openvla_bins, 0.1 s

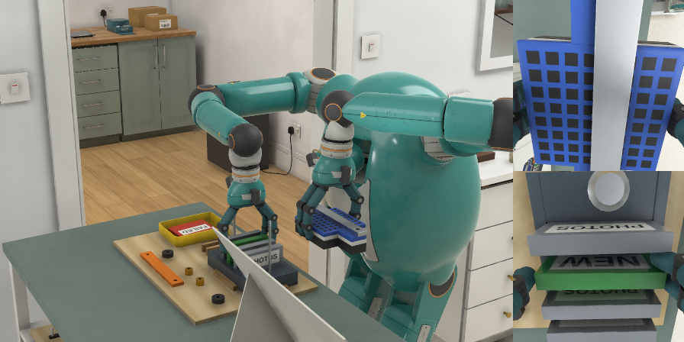R -21 155 1737, 1 94 33, 84 -19 50, 98, tips 0 -60 146, 12 49 147, -12 60 147. L 143 108 1525, -5 95 30, 87 -11 49, 95, tips 0 58 146, 12 -54 147, -12 -54 147. Base. Camera 797, 0 -95 -32

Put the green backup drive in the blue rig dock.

128 128 128 128 128 128 225 128 128 128 128 128 128 128 126 128 128 128 128 128 128 128 163 128 128 128 128 128 128 128 128 128 128 128 128
